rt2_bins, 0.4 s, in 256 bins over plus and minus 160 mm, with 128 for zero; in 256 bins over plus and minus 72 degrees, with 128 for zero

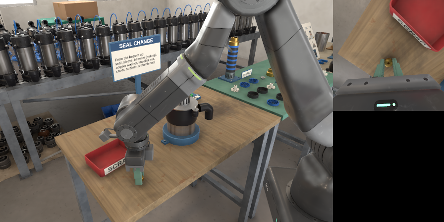R 560 -10 20, 0 0 -100, 11 -99 0, 22. Camera 400 492 534, 13 -86 -49, -99 -15 -1

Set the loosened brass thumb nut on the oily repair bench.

0 128 128 123 128 128 128 255
